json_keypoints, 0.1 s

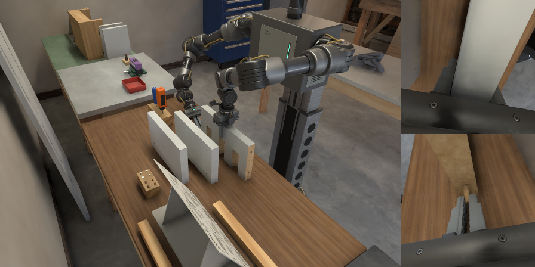R 396 -210 40, -1 82 -58, 100 1 0, 6. L 395 14 140, 0 0 -100, -100 -1 0, 35. Base. Camera 1052 893 937, -41 -70 -59, -86 52 -1
{"right": {"points": [396.5, -307.8, 109.0, 382.7, -209.8, 40.0, 408.8, -209.6, 40.0]}, "left": {"points": [395.1, 13.7, 260.3, 367.9, 13.4, 140.3, 422.9, 13.7, 140.4]}, "base": [0.0, 0.0, 0.000]}

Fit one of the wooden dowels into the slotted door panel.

{"right": {"points": [396.3, -303.0, 109.5, 385.7, -204.9, 40.5, 405.7, -204.7, 40.5]}, "left": {"points": [394.8, 13.3, 260.2, 372.3, 12.8, 140.2, 417.3, 13.1, 140.2]}}
